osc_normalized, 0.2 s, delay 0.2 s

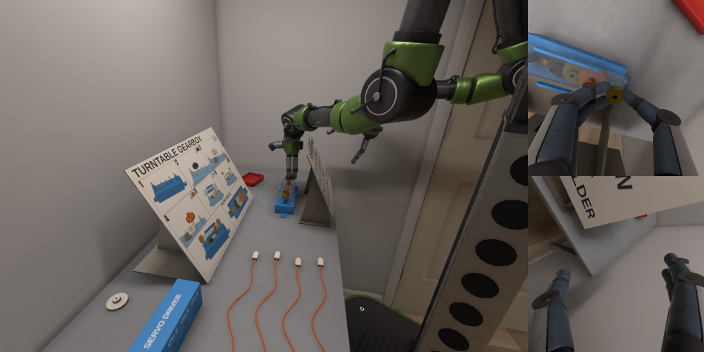R 356 -147 182, 68 19 -71, 68 18 71, 126, tips 0 -75 146, 12 74 147, -12 74 147. L 469 40 83, 0 0 -100, 70 -72 0, 17, tips 0 17 146, 12 -16 146, -12 -17 146. Base. Camera -22 749 443, 61 -69 -39, -75 -66 1

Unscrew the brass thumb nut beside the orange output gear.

[0.000, 0.000, 0.000, 0.000, 0.000, 0.000, -1.00, 0.000, 0.000, 0.000, 0.000, 0.000, 0.000, 0.000, 0.000, 0.000, -0.008, -0.002, -0.002, -0.007, -0.005, -0.627, 0.55, 0.000, 0.020, 0.001, 0.000, -0.006, 0.000, 0.000, 0.000, 0.000, 0.000, 0.000, 0.000]
